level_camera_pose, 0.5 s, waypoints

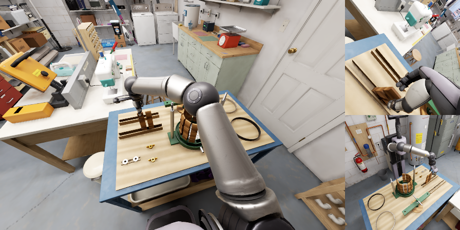R -182 458 451, 7 97 -23, -27 24 93, 29, tips 11 7 105, 17 48 106, 4 48 105, -8 34 56. Base. Head -16 47. Camera 1500, 0 73 68, 100 0 0
R455614363507597477473524593029t500500500i500500500m500500500r500500500 B500500500 E500500

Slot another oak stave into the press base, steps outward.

R455619363507597477473524593028r500501500
